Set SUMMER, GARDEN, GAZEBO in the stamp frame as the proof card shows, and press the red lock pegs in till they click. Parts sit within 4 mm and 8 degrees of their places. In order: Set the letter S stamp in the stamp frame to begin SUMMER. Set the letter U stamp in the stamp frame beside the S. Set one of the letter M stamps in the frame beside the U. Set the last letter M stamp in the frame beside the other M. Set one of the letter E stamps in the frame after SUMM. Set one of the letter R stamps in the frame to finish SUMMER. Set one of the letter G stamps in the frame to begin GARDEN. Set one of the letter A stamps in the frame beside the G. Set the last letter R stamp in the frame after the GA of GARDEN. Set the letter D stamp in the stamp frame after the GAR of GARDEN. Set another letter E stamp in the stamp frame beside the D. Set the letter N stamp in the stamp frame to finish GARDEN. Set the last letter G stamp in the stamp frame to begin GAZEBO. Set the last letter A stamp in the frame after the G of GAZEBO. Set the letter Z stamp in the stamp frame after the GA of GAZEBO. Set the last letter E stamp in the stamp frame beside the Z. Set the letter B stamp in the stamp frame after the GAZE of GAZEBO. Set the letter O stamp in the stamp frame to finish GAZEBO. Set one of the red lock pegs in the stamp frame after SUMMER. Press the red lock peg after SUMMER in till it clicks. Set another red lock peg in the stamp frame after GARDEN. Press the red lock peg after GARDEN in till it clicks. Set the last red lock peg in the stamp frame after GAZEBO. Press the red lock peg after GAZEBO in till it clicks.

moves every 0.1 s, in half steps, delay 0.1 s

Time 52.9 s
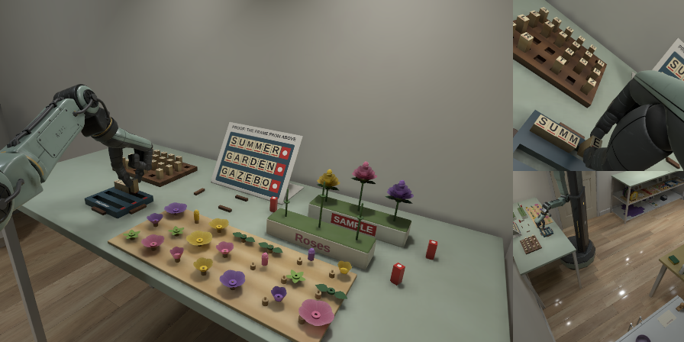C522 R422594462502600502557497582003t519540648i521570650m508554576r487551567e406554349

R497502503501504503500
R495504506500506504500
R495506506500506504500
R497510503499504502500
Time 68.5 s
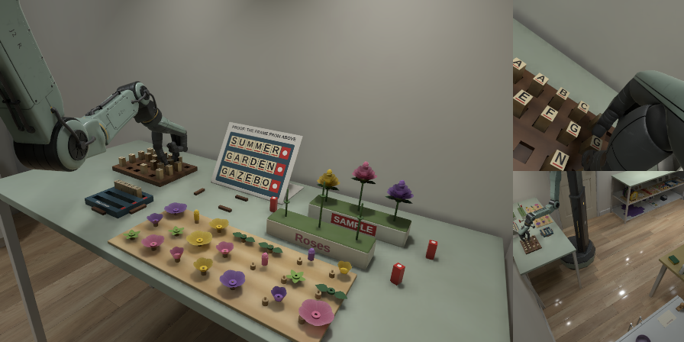C522 R433599515501600503557497582009t520536648i521576650m508553590r487548580e410550401

Rt500501500i500498500
Rt499504500i500495500
Ri500495500
Rt500504500i501494500
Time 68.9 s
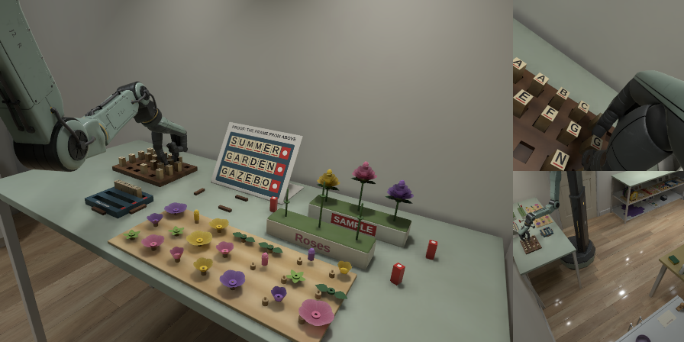C522 R433599515501600503557497582007t520538648i521574650m508553590r487548580e410550401

Rt501500500i500498500
Rt501505499i501494498m500500498r500500499
Rt501511497i502489496m500499496r500500496
Rt501515495i502486495
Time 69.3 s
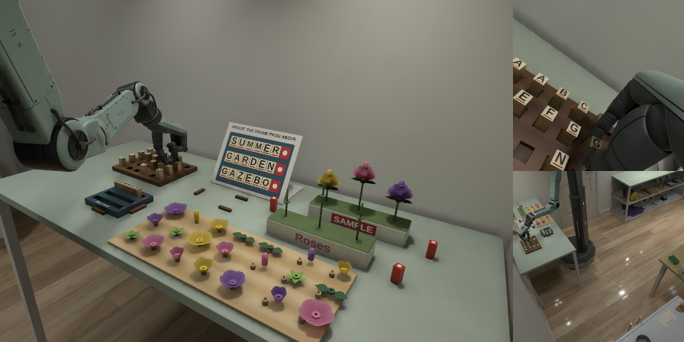C522 R433599515501600503557497582004t520539649i521571650m508553589r487548579e410550401

Rm500500496r500500496
R500494500t501515496m500500496r500500497
R500488500i502486495m500500496r500500497
R500482500m500500496r500501497
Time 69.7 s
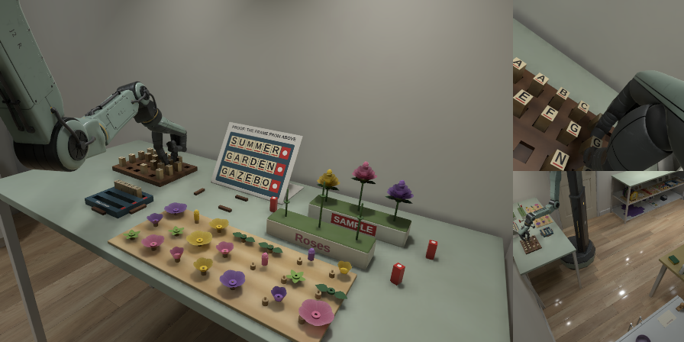C522 R433598515501600503557497582002t519541648i521570650m508553583r487548574e410550401

R500474500
R500464500m500500496r500501497
R500462500
R500468500t502514495m500500497r500501497
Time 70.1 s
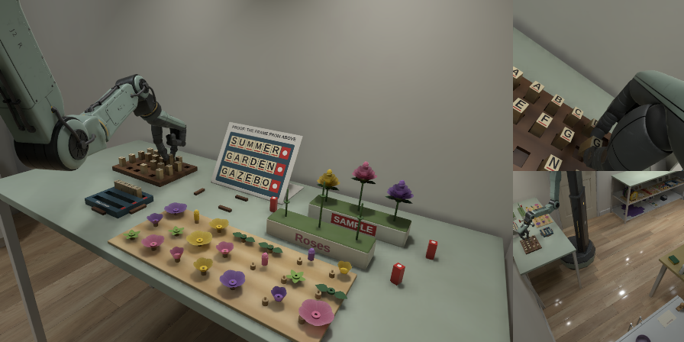C522 R433593515501600503557497582002t519541649i521570650m508553580r487549571e410550401

R500478500
Rm500501498r500501498
hold
hold
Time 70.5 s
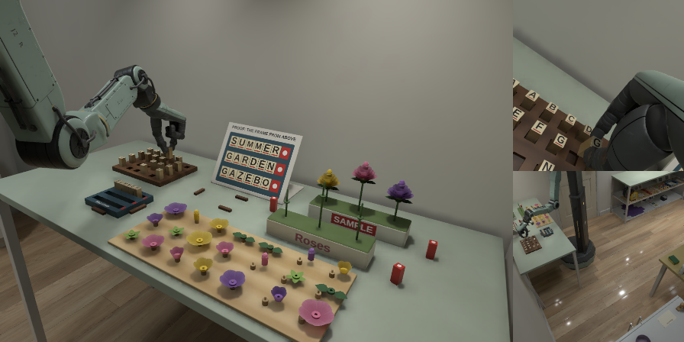C522 R433588515501600503557497582002t519541648i521570650m509553576r487551568e410549402

R491488485503502499500
R480476467503504497500
R466476445503504497500
R454480428503504499500
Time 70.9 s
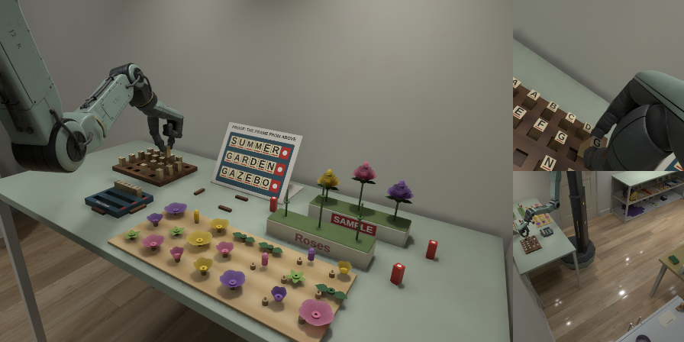C522 R431584510503600505559495581002t519541648i521570650m509554576r487551567e408551395

R444488410
R438494401
R437498394499500502500
R435504393498498504500
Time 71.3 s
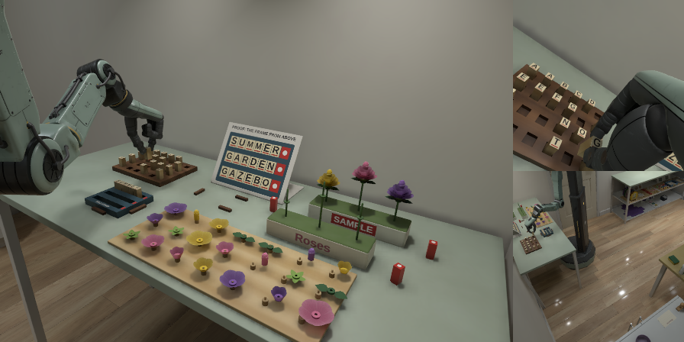C522 R418582490503600506560493580002t519541648i521570650m509554576r487551567e406555376

R441512400497496503500
R449522410495496502500
R461536431495496502500
R473546450495498502500
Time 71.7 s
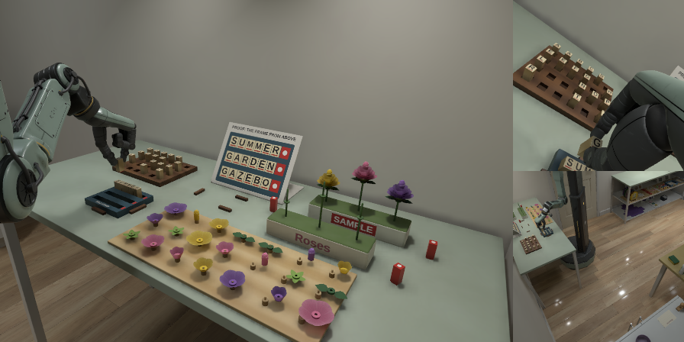C522 R406585469502600505558495581002t519541648i521570650m509554576r487551567e408555357

R483546470495498502500
R491538485496500500500
R498520495
hold
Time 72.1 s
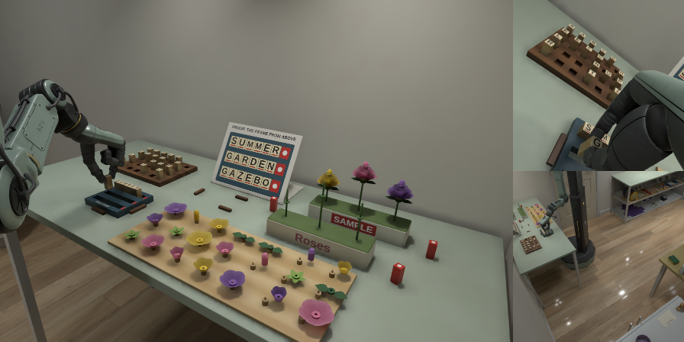C522 R403593464502600502558497582002t519541648i521570650m509554576r487551567e410555354

R500500500
hold
hold
R497502503499502502500
R495504506500506504500
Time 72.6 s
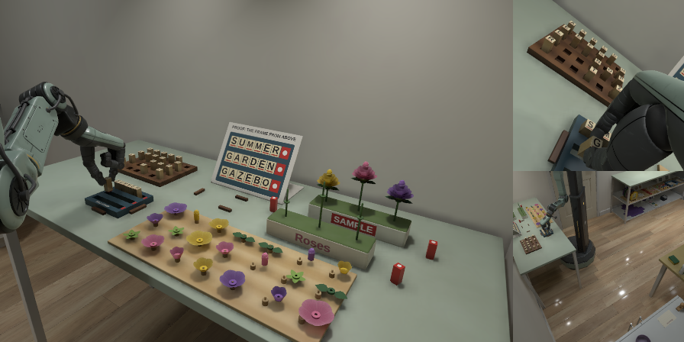C522 R403594464501600502558498581002t519541648i521570650m509554576r487551567e410555354

R495506506501508503500
R496508505
R499510502
R500512500499500502500
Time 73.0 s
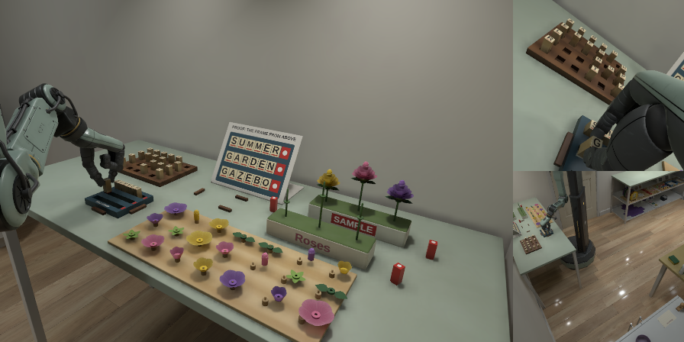C522 R402596465500600502561498579002t519541648i521570650m509554576r487551567e410555355

R500512500
R500510500500500500500
R500510500
R498512499
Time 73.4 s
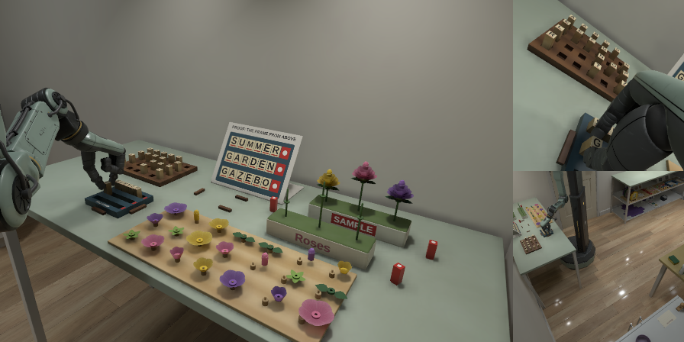C522 R402598465499600502561499579002t519541648i521570650m509554576r487551567e410555355

R500512500
R500508500
R500504500
hold
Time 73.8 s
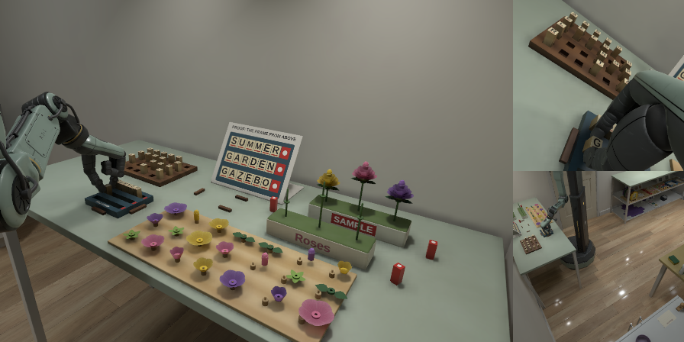C522 R402600465499600502561499579002t519541648i521570650m509554576r487551567e410555355

hold
R499502497t502508498i501493498
Rt500501500i500499500
R499500497t500499500i500501500
R499500497
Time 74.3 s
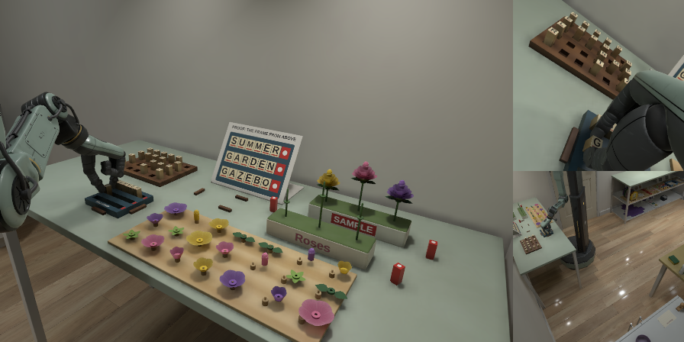C522 R402600464499600502561499579004t519540648i521571650m509554576r487551567e410555354

R499498497t500499500
R500496500t500499500i500501500
R500490500t500497500i499502500
R500482500i499502500
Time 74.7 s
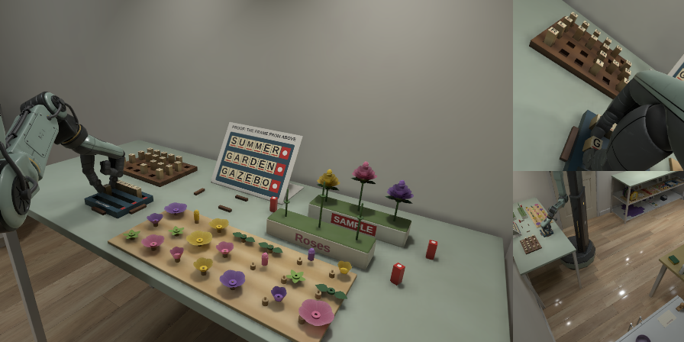C522 R401600464499600502561499579006t519538648i521572650m509554576r487551567e410555354

R500476500t500499500i499503500m500500502r500499502
R500472504i500502500r500499506
R505468522m500499508r500497508
R509470546i500501500m500499505r500498507
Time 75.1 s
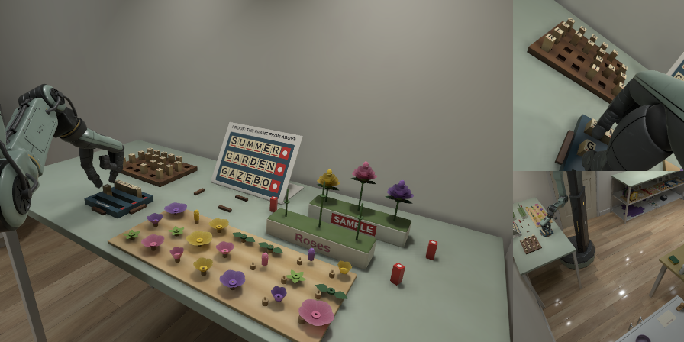C522 R402594465499600502561499579009t519536648i521575650m509553578r487550571e409555357

R513476572501502498500t501500500m499499509r500499506
R517484592
R521488602503502497500m500500506r500501503
R524492610
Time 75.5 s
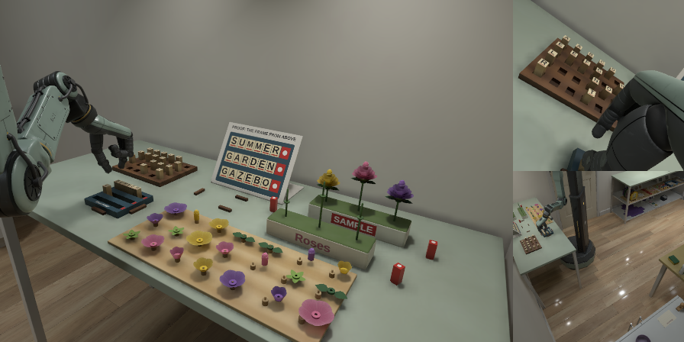C522 R405589482500600502562498578009t520536648i521576650m508552588r487548579e405555375

R525494613505500498500
R525496613
R525498613503498499500
R526498611503496499500
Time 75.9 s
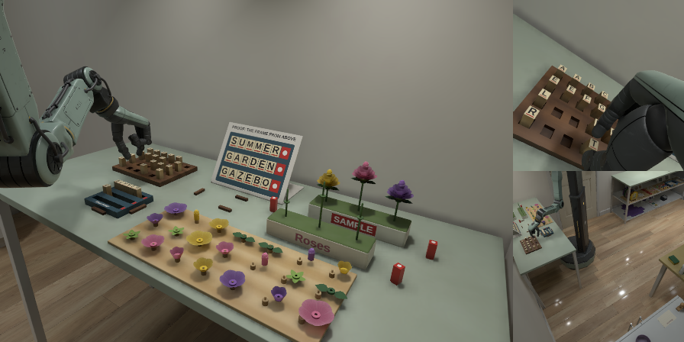C522 R410588507501600504562496578009t520536648i521576650m508552590r487549580e403551397

R524500601
R520504591504496500500
R518510576503496499500
R515514562500496500500
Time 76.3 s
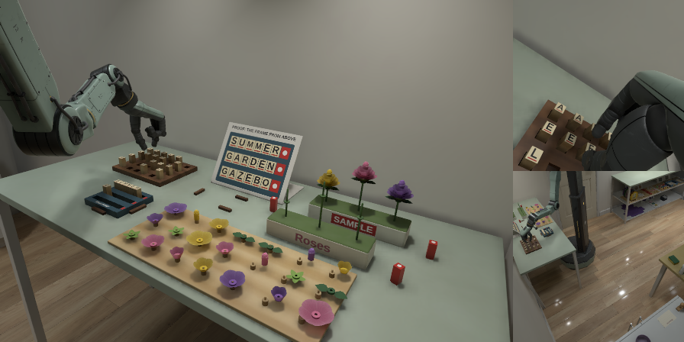C522 R415589526501600504560496580009t520536648i521576650m508552590r487549580e404545412

R509516542498496499500
R506518525498498499500
R501512512498498499500
R499504502
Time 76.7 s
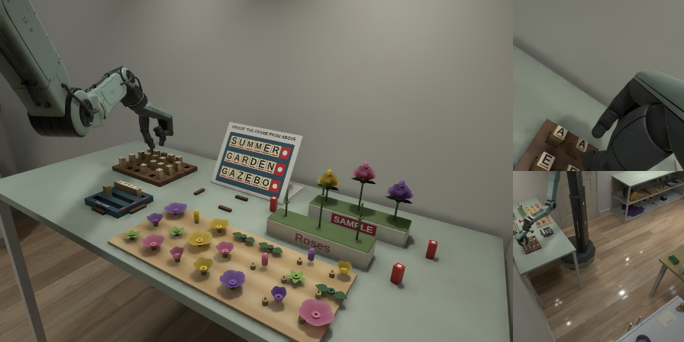C522 R417592536501600502558497581009t520536648i521576650m508552590r487549580e405539422

hold
hold
R497508503
R494516504
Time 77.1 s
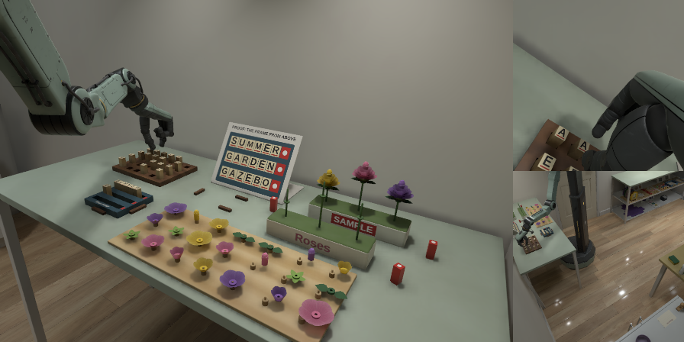C522 R417593537502600502558497582009t520536648i521576650m508552590r487549580e405539422

R494522504
R497522503
R497518501
R500512500
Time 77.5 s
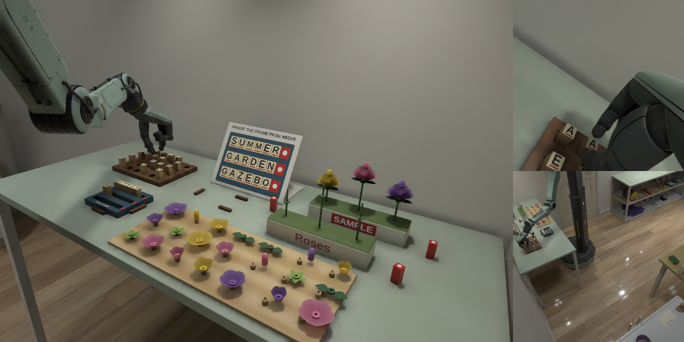C522 R416597538502600502558498582009t520536648i521576650m508552590r487549580e404538423

R500506500
hold
hold
Rt500501500i500498500
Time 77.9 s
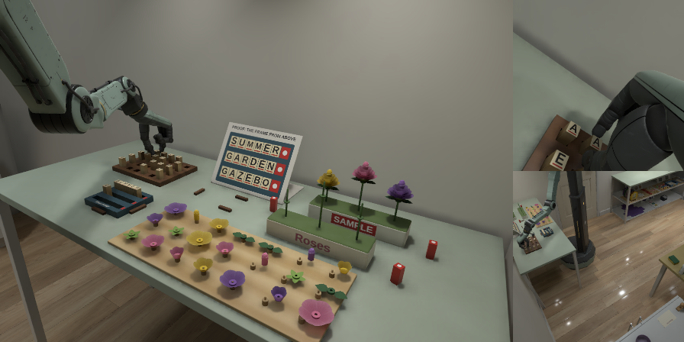C522 R416599538502600502558497582009t520536648i521576650m508552590r487549580e404538423

Rt500504500i501494500
hold
Rt500504500i501494500
Rt499500500i500498499
